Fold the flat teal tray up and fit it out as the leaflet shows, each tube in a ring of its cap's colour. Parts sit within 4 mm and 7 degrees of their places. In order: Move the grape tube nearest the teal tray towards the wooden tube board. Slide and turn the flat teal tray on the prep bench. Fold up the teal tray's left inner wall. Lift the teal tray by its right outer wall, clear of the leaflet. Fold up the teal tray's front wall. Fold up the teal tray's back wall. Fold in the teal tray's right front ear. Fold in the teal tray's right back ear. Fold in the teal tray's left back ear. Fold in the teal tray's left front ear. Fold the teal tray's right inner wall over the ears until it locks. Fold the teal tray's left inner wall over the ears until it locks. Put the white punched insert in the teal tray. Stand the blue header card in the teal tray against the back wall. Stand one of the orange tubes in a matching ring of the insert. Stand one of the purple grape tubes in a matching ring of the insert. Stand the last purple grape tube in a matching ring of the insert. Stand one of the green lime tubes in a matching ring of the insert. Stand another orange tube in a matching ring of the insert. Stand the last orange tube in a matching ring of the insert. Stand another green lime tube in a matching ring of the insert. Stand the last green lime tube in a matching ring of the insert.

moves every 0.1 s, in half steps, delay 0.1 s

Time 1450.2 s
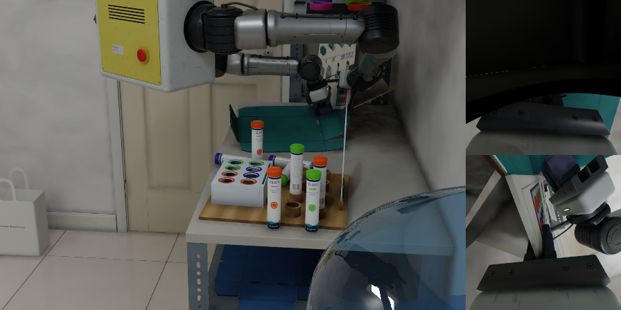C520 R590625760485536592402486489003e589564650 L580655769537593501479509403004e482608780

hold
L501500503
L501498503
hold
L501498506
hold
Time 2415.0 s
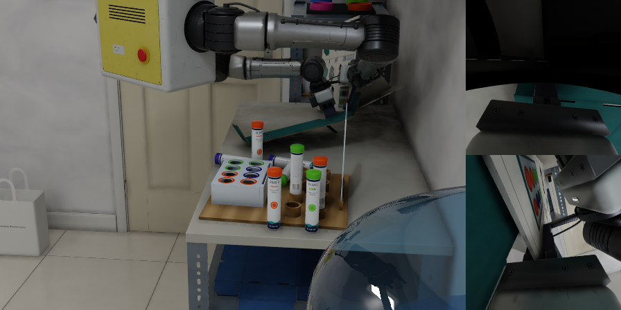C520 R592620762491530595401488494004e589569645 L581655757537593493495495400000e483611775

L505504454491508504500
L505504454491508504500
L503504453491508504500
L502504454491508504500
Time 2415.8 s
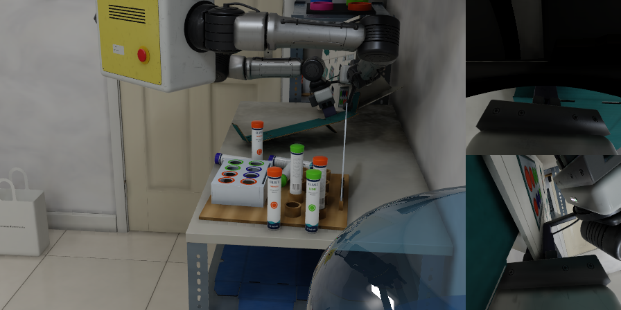C520 R592620762491530595401488494004e589569645 L581655757537592487493489401000e483611775

L505504454491508504500
L505504454490508501500
L503506453489510503500
hold
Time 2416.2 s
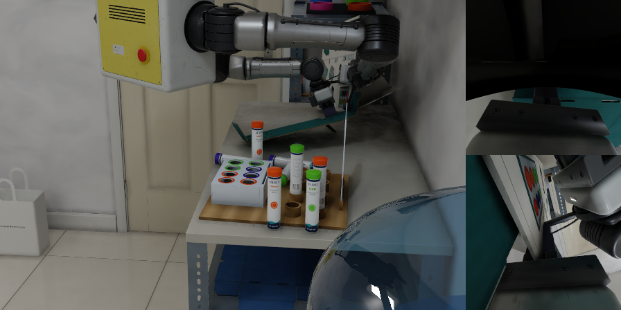C520 R592620762491530595401488494004e589569645 L581655757537591485492487401000e483611775

hold
hold
L504504455493510503500
hold
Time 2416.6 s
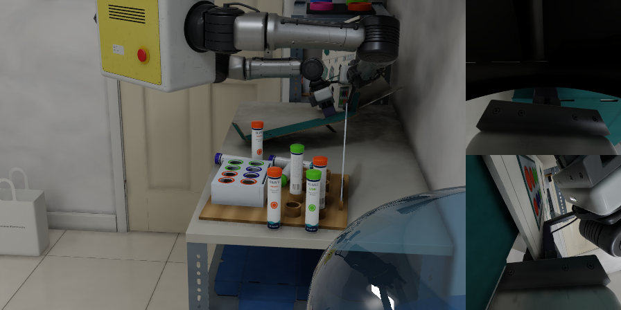C520 R592620762491530595401488495004e589569645 L581655757537591483492485401000e483611775

hold
hold
hold
L505504454
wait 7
L506506452
hold
hold
L503504453
hold
hold
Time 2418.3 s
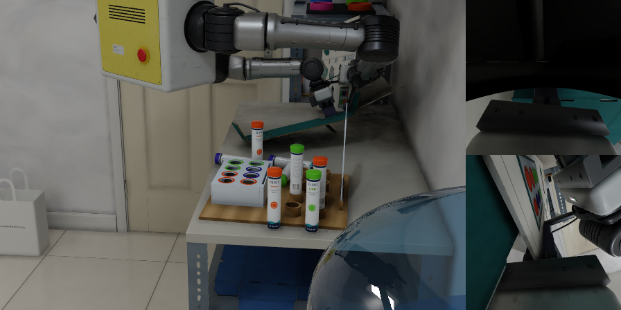C520 R592620762491530595401488495004e589569645 L581655757537591483493485401000e483611775

hold
hold
R493510531
hold
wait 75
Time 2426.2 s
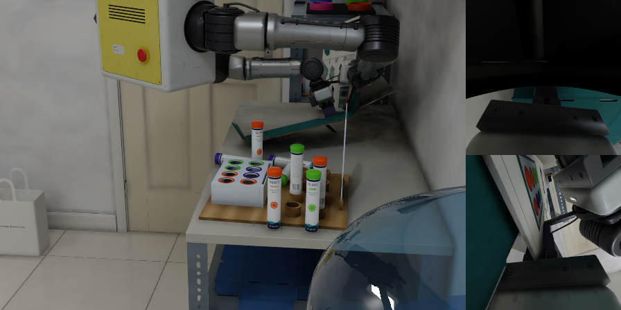C520 R592620762491530595401487495004e589569645 L581655757537591483493485401000e483611775

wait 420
L505506454
hold
hold
L503504453
hold
hold
hold
hold
hold
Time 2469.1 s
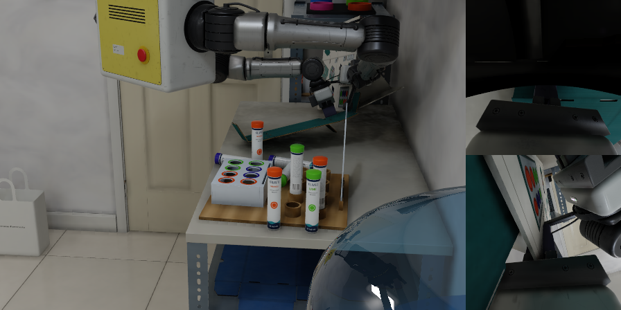C520 R592620762491530595401487495004e589569645 L581655757537591483493485401000e483611775

hold
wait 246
L505506454494510501500
hold
L505506454494510501500
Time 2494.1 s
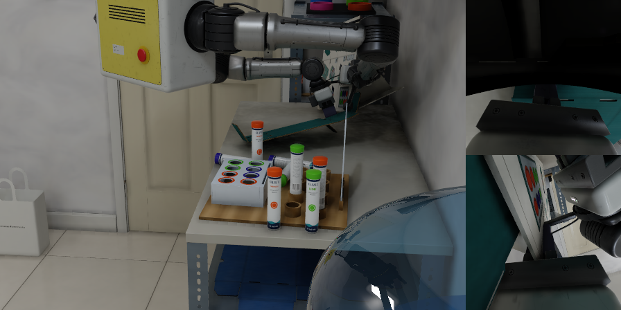C520 R592620762491530595401488495004e589569645 L581655756537591483493485401000e483611775

L504506455496510500500
hold
L504506455496510500500
L505506454
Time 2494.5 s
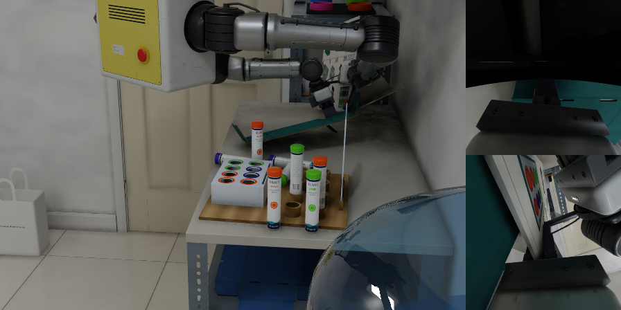C520 R592620762491530595401487495004e589569645 L582655756539590483493485401000e482612775

L505506454496510500500
L505506454496510500500
L505506454496510500500
L505506454496510500500
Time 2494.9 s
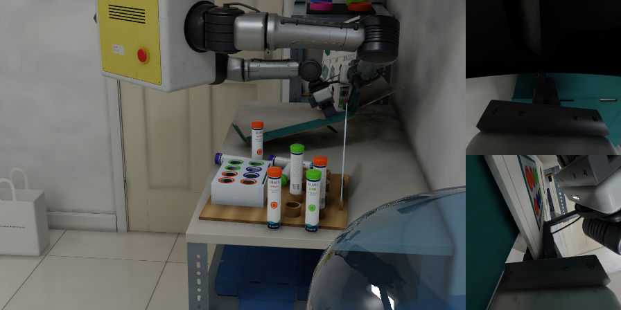C520 R592620762491530595401488495004e589569645 L582655756541590483493485401000e482613776

L505506454497510498500
hold
L505506454496510500500
L505506454496508500500
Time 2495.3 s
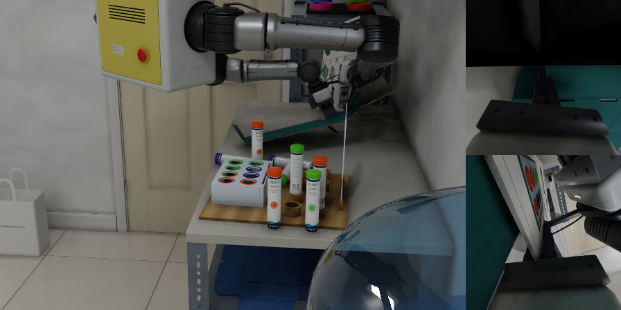C520 R592620762491530595401487495004e589569645 L582655756543589484493486401000e481614776

L505506454497508498500
L505506454
L505506454
L507506455496510500500
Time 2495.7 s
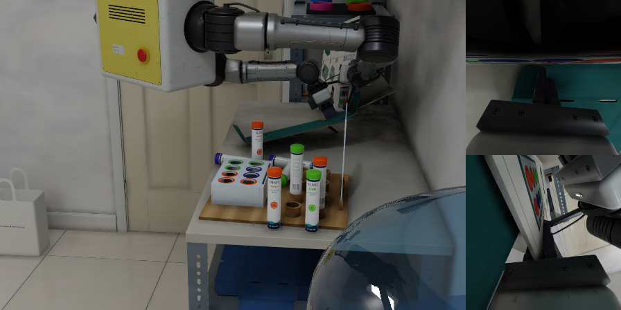C520 R592620762491530595401487495004e589569645 L582655756545588485494486401000e480614776

L507506455497510498500
hold
L505506454498510499500
L505506454497510498500
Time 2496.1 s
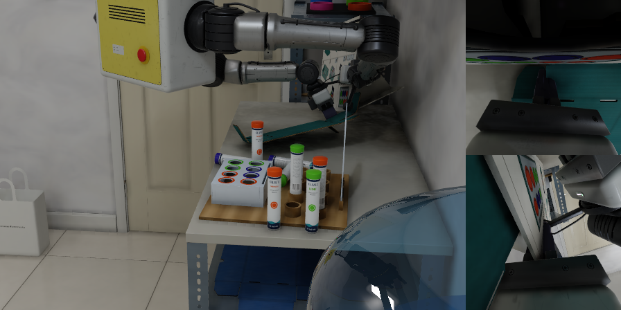C520 R592620762491530595401488495004e589569645 L582655756547587486494487401000e479615776

L505506454
L505506454496510500500
hold
L505506454497510498500e513496487
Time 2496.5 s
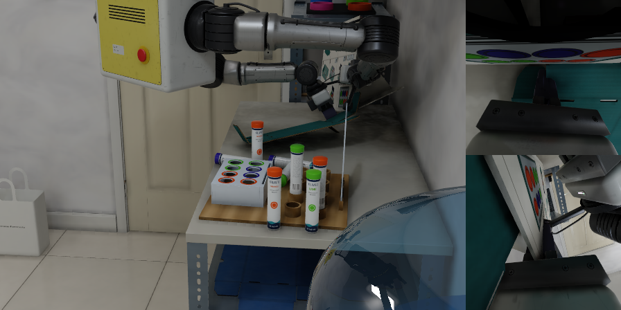C520 R592620762491530595401488495004e589569645 L582655756549586486494487401000e479616777

L507506455
L505506454498510499500
hold
L506506452496510500500
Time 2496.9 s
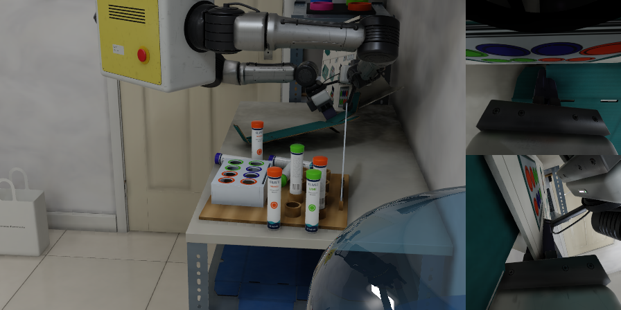C520 R592620762491530595401487495004e589569645 L583655756551585487494488401000e478616778

L506506452497510498500
hold
L505506454496510500500
L505506454496510500500
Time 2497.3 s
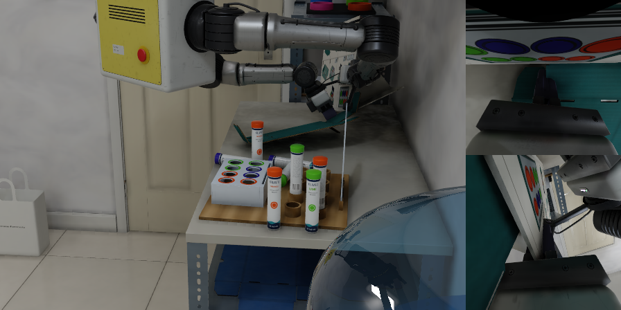C520 R592620762491530595401488495004e589569645 L583656756553584487495488401000e478616778

L505506454
L505506454497510501500
hold
L505506454497510501500
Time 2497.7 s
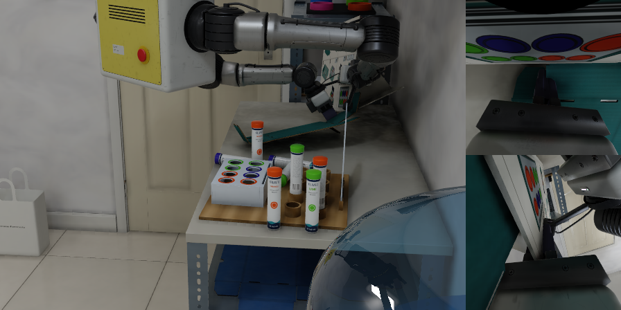C520 R592620762491530595401488495004e589569645 L583656756554583487495488401000e477617778

hold
L505506454497512501500
hold
hold
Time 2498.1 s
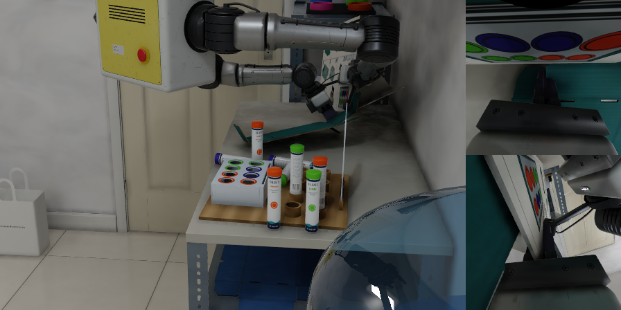C520 R592620762491530595401488495004e589569645 L583656756555583487494489401000e477617778

hold
hold
L506506452
R490510531
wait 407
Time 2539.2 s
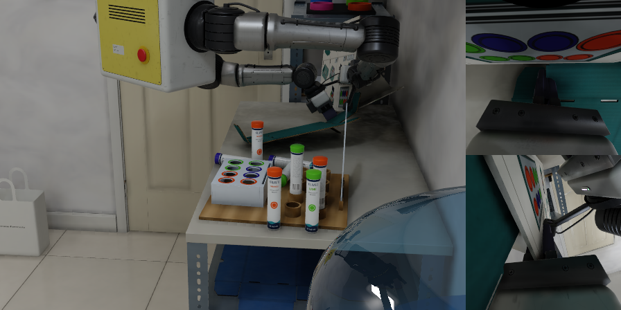C520 R592620762491530595401488495004e589570645 L583656756555583487494488401000e477617778

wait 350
L503506453
hold
hold
L504506451
hold
hold
hold
hold
hold
hold
hold
hold
hold
hold
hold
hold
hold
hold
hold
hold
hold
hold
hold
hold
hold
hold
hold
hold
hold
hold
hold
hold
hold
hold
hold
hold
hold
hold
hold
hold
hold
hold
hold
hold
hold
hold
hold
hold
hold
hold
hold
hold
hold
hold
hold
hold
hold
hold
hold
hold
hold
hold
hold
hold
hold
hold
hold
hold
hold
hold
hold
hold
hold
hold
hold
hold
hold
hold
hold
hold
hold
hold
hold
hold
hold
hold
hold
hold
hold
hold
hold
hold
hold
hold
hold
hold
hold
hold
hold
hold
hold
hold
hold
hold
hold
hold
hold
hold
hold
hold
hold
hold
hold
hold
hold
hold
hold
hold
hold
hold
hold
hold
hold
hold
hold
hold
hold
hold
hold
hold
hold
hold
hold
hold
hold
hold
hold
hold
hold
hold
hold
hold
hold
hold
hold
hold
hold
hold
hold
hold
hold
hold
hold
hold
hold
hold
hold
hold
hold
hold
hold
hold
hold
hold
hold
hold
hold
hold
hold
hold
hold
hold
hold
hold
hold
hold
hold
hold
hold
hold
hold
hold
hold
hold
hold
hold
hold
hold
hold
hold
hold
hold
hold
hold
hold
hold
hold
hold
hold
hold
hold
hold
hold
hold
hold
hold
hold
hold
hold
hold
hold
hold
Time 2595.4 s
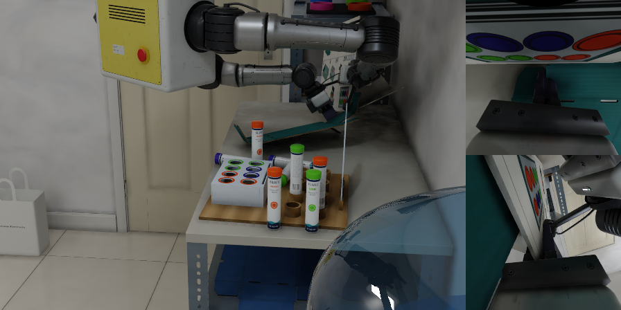C520 R592620762492530595401487495004e589570645 L583656756555583487495489401000e477617777

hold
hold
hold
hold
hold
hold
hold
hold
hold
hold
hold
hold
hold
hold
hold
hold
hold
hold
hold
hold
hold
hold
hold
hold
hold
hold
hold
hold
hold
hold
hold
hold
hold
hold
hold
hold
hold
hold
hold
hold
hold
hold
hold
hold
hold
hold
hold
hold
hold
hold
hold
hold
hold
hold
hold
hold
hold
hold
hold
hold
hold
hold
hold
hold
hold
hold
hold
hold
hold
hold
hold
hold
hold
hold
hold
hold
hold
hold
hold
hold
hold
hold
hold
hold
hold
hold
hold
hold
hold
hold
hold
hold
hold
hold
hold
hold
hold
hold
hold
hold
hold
L504504451
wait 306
R490510531
hold
hold
L504506451
hold
hold
hold
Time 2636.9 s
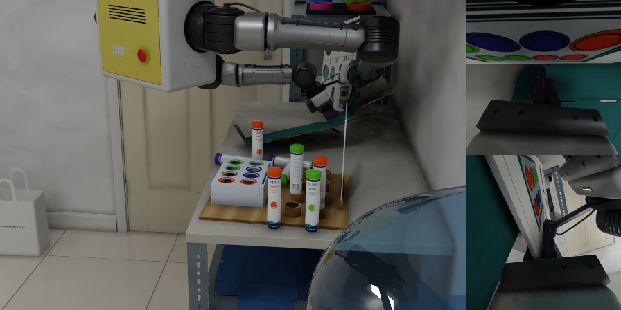C520 R592620762491530595401488495004e589570645 L583656755555583487495488401000e477617777

hold
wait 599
R491508530
L503504453
hold
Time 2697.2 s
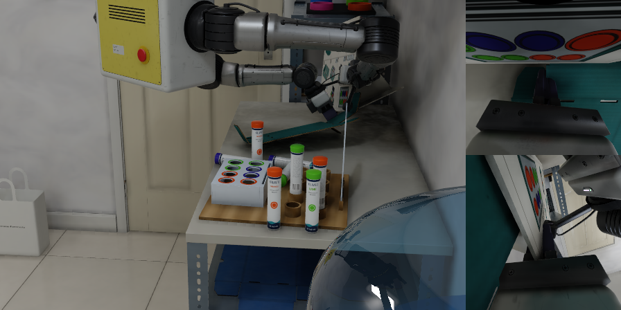C520 R592620763492530595401487495004e589570646 L583655755555583487495488401000e477617777

hold
hold
L504506451
hold
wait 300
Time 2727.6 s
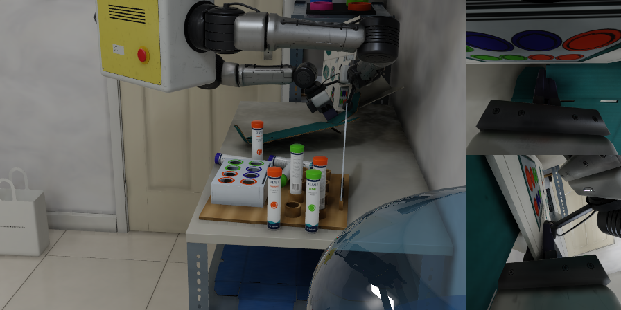C520 R592620763492530595401487495004e589570646 L583655755555583487495488401000e477617777

hold
hold
hold
hold
hold
hold
L503506453
hold
hold
hold
hold
hold
hold
hold
hold
hold
hold
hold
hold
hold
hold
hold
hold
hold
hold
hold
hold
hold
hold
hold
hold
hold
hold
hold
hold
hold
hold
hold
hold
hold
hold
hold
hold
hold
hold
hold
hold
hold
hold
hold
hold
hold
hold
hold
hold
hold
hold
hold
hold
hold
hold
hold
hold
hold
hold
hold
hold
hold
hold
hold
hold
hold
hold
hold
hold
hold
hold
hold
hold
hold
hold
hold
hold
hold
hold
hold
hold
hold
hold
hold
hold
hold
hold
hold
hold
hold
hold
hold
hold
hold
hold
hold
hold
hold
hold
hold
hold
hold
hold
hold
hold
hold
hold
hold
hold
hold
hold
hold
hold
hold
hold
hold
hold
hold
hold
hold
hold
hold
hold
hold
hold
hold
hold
L503506453
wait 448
R491508530
hold
hold
hold
hold
hold
hold
hold
hold
hold
hold
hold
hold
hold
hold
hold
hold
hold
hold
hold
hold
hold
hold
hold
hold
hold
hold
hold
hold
L503506453
hold
hold
hold
hold
hold
hold
hold
hold
hold
hold
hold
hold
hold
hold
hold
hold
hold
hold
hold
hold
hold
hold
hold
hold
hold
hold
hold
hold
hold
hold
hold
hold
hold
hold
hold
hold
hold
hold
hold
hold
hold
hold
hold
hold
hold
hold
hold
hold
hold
L503506453
hold
hold
hold
hold
hold
hold
hold
hold
hold
hold
hold
hold
hold
hold
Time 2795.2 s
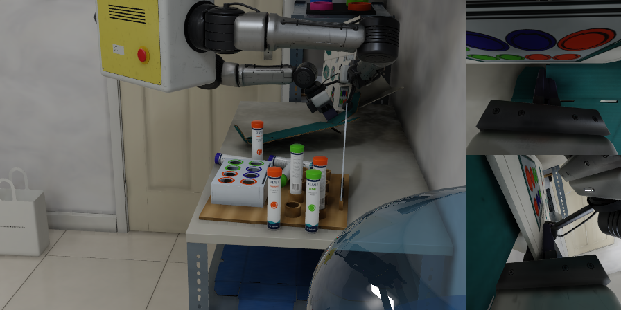C520 R592620763491530595401487495003e589570646 L583655754555583487494488401000e477617777

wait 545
R491508530 L503506453
hold
hold
hold
L503506453
hold
hold
hold
hold
hold
hold
hold
hold
hold
hold
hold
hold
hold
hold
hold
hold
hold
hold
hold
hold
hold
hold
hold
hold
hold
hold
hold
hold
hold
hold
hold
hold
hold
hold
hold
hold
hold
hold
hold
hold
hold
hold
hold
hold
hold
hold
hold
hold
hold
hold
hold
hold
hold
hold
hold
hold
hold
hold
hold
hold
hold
L503506453
hold
hold
hold
hold
hold
hold
hold
hold
hold
hold
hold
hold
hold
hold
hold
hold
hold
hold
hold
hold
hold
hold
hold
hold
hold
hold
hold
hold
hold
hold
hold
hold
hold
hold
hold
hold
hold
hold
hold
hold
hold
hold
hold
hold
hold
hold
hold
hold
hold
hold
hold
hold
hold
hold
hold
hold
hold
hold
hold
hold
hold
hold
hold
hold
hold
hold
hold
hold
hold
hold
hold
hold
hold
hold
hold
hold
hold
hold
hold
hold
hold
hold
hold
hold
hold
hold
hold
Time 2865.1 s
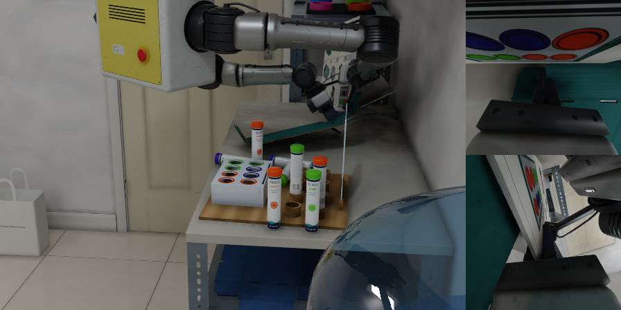C520 R592620763491530595401487495003e589570646 L583655754555583487494488401000e478617777

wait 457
L503506453
hold
hold
R491508530
L503504453
hold
hold
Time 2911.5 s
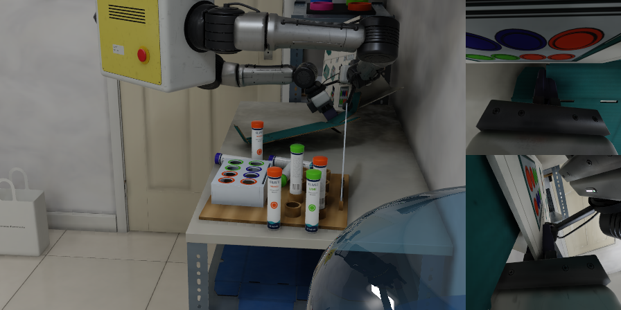C520 R592620763491530595401487495003e589570646 L583655754555583487495489401000e478617777

hold
hold
hold
hold
hold
hold
hold
hold
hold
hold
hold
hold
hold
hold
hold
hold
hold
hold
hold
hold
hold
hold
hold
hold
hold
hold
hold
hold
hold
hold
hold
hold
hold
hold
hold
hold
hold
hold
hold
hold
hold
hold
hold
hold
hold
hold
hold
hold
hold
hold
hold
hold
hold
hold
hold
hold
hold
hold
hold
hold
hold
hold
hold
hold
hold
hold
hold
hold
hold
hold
L503506453
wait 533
L502506454
hold
L503506453
hold
hold
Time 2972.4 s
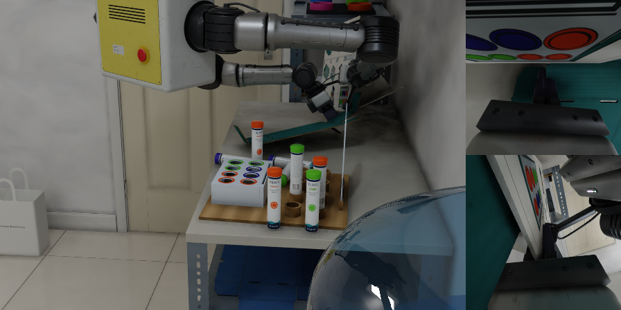C520 R592620763491530595401487495003e589570646 L583655754555583487495489401000e478617777

R491508530
hold
hold
L502504452
hold
hold
hold
hold
hold
hold
hold
hold
hold
hold
hold
hold
hold
hold
L503506453
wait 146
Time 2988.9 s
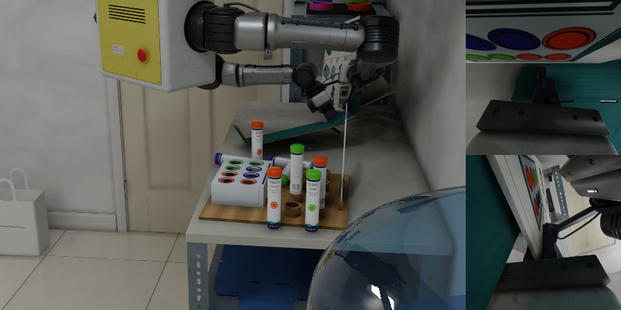C520 R592620763491530595401487495003e589570646 L583655753555583487494488401000e478617777

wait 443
L502506454
hold
L503506453
hold
hold
hold
R491508530
hold
hold
hold
hold
hold
hold
hold
hold
hold
hold
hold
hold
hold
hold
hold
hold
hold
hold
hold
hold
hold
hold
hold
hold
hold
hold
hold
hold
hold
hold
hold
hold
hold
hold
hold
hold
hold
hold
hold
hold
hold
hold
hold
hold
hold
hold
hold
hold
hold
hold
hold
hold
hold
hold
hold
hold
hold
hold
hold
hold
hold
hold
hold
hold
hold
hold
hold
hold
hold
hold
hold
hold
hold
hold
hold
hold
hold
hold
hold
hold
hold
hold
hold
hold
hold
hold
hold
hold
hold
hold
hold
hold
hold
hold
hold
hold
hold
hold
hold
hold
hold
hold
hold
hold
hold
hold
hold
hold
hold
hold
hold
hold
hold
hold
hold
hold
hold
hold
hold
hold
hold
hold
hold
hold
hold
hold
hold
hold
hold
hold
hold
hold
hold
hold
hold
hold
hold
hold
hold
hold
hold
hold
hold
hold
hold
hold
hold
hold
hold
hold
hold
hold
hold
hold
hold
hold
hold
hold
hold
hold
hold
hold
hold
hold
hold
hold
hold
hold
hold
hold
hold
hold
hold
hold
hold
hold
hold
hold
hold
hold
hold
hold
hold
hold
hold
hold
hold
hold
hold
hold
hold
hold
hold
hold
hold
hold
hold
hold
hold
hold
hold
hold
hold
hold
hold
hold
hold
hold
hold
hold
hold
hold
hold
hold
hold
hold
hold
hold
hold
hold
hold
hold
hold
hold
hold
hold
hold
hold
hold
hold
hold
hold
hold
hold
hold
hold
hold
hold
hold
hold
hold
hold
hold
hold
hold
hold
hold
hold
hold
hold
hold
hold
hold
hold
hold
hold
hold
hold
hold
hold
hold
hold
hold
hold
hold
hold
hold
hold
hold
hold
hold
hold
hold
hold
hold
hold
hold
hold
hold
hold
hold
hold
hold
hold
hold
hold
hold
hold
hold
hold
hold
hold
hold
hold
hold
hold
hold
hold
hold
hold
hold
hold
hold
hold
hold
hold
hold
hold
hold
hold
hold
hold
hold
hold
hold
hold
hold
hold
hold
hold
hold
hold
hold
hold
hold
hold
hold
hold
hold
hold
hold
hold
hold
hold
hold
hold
L502506454496510502500
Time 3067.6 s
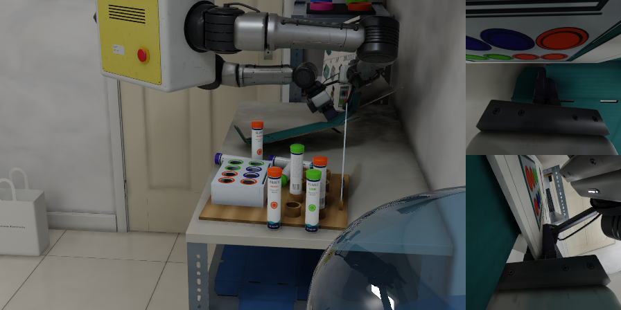C520 R592620763491530595401487495003e589570646 L583655753555583487495488401000e478617777

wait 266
L502506454
hold
hold
L503506453
hold
hold
L503504453
hold
hold
hold
hold
hold
hold
hold
hold
hold
hold
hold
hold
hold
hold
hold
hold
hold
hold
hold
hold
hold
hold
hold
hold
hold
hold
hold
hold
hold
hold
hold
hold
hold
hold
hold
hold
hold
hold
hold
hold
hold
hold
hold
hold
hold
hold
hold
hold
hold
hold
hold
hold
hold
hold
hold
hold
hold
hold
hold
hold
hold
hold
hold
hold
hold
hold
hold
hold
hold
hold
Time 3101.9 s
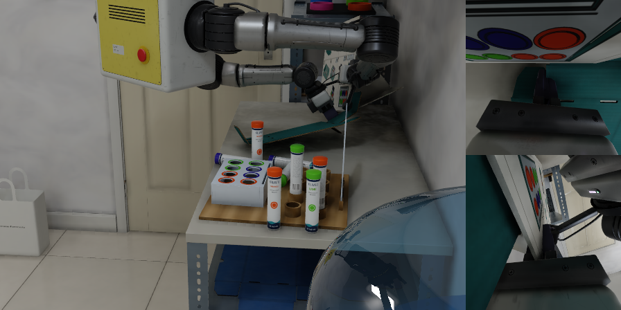C520 R592620763491530595401487495003e589570646 L583655753555583487495488401000e478617776

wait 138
L502506454
hold
hold
hold
hold
hold
hold
hold
hold
hold
hold
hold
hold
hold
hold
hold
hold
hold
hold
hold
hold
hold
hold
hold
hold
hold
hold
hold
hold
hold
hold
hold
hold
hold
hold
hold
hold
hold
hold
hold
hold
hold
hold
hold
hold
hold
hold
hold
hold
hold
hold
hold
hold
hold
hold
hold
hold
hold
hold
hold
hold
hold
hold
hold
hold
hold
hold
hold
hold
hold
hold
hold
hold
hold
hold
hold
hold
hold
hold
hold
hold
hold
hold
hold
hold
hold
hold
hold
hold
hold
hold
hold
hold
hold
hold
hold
L503506453
hold
R491508530
hold
hold
L502504452
hold
hold
hold
hold
hold
hold
hold
hold
hold
hold
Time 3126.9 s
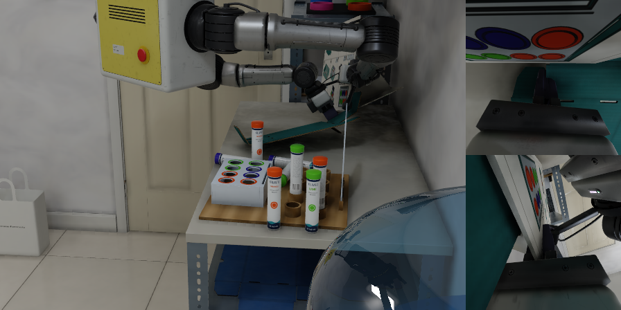C520 R592620764491530595401487495003e589570646 L583654753555583487495488401000e478617776

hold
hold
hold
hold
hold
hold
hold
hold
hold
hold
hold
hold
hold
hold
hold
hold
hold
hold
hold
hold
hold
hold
L503506453
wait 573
L503504453
hold
hold
hold
hold
hold
hold
hold
L503504450
hold
hold
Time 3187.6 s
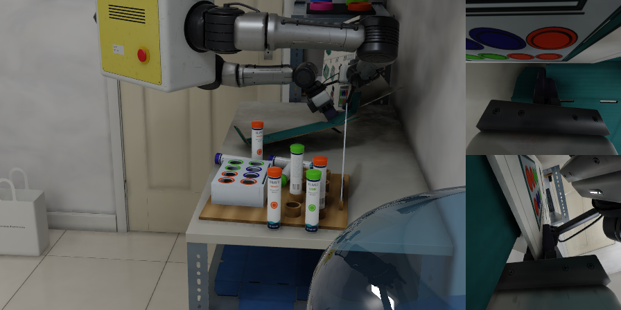C520 R592620764491530595401487495003e589570647 L583654752555583488495488401000e478617776

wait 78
L503506453
hold
hold
R493508531
hold
hold
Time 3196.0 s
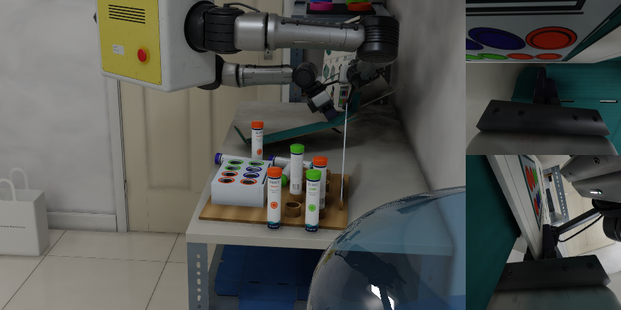C520 R592620764491530595401487495003e589569647 L583654752555583487495488401000e478617776

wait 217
L502506452
hold
hold
hold
hold
hold
hold
hold
hold
hold
hold
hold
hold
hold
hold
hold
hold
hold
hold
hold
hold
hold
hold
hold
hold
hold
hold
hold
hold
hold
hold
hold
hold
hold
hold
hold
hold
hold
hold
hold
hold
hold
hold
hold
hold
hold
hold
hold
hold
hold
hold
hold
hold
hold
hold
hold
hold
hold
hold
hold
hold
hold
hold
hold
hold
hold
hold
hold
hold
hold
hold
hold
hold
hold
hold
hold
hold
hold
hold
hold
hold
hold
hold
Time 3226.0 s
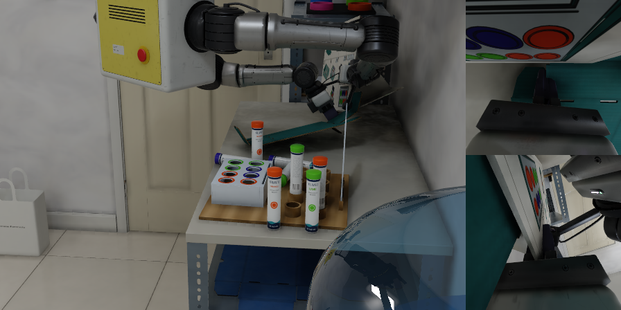C520 R592620764491530595401487495003e589570647 L583654752555582487495488401000e478617776

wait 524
L503506453
hold
hold
L502504452
R491508530
hold
hold
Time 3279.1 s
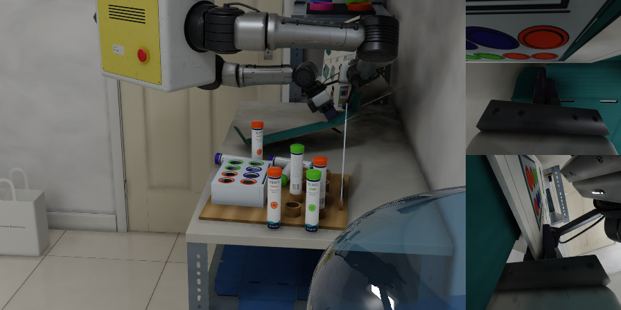C520 R592620764491530595401487495003e589570647 L583654752555583488495488401000e478617776

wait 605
L503506453
hold
hold
hold
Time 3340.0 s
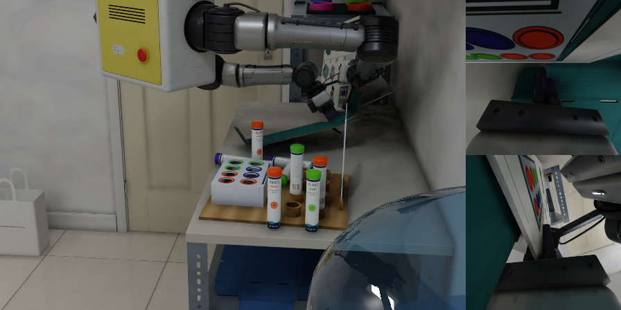C520 R592620764491530595401487495003e589570647 L583654751555583487495488401000e478617776

L502504452
hold
hold
hold
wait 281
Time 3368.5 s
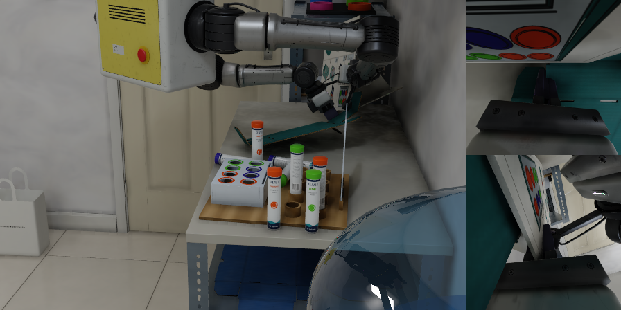C520 R592620764491530595401487495003e589570647 L583654751555583487495488401000e478617776

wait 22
L503504453
R493508531
hold
hold
L502506452
hold
hold
hold
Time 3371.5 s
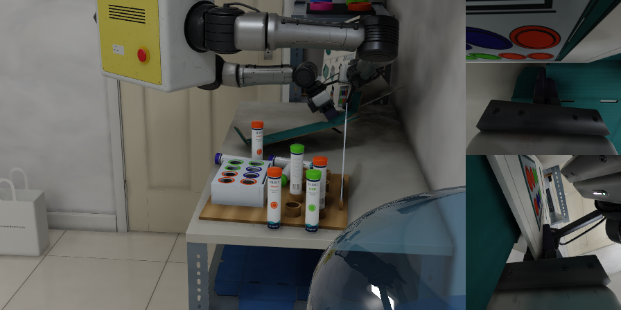C520 R592620764491530595401487495003e589569647 L583654751555583487495488401000e478617776

hold
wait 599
L503504453
hold
hold
